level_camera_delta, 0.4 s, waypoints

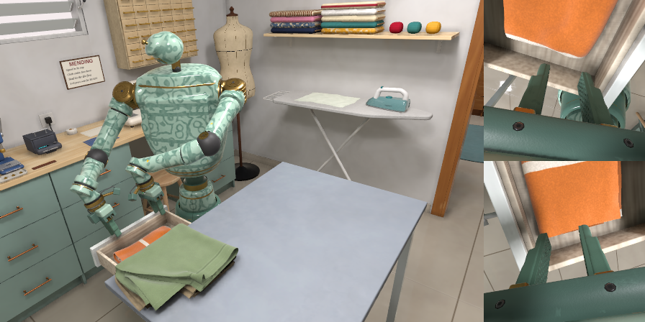R -516 755 1006, 32 95 -2, 74 -27 -61, 34. L -381 758 1143, 23 97 4, -77 15 62, 34. Base. Camera 1598, -2 43 90, 100 5 0

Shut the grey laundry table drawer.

R481489534484503487500 L539466499496500504511
